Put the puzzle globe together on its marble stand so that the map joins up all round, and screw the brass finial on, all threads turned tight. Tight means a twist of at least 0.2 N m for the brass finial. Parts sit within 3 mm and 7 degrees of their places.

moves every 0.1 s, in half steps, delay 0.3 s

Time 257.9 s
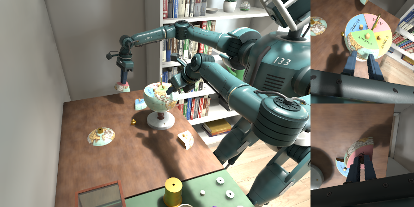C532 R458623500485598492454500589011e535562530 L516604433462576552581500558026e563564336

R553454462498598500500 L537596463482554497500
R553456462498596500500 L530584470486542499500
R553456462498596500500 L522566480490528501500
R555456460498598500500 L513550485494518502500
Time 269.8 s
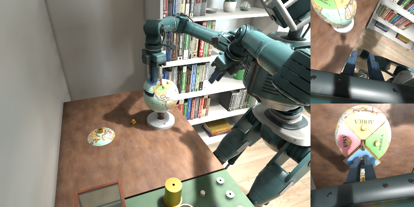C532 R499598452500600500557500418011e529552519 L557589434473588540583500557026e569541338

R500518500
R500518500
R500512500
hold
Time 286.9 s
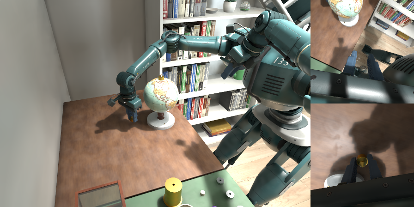C532 R473644448507599508424500565025e518568495 L563577418473588540583500556026e581540322

R475418466502408500500
R488420469500404500500
R502422472500404500500
R510424475500402500500
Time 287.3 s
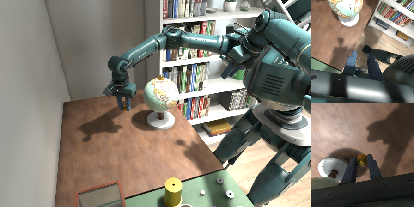C532 R465625442502599510402500521025e517561489 L562577418473588540582500557026e581540322

R518428479502402500500e509462511
R527432488502404498500e512462523
R540438501500404498500e515468543
R549446512500402500500e517476562
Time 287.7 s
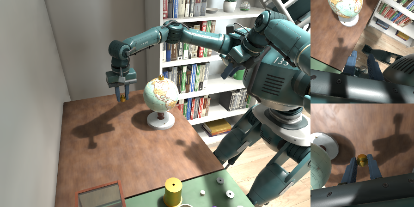C532 R466609436495599509412499453025e518555487 L562577418473588540583500556026e581540322

R558452523500402500500
R566458529500404498500
R571462536500406498500
R575466540502412500500
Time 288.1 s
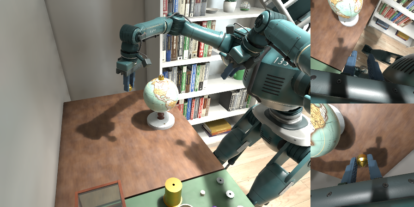C532 R475597437489599504463500407025e521548495 L562577418473588540583500556026e581540322

R577470540502422500500
R575474540502432498500e533500563
R563484535500450498500
R550494530500468498500
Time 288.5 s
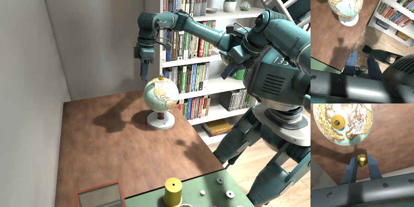C532 R490589444489599497528500404025e526547511 L562577418473588540583500556026e581540322

R527500516500484498500
hold
hold
R500500500
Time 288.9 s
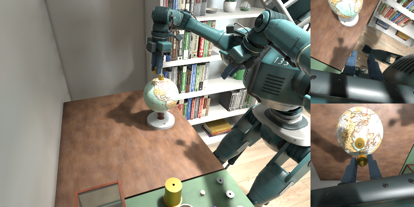C532 R502587451491599494557500418025e532548522 L563577418473588540583500556026e581540322

R502500502
R513500509
R523502514
R525504514
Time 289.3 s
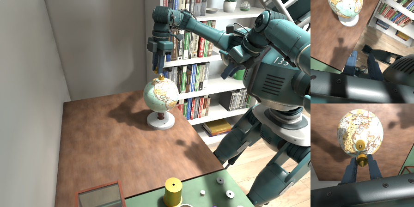C532 R503587451491599494558500419025e533548523 L562577418473588540582500557026e581540322

R517506511
R509508507
R502508502
R498508498
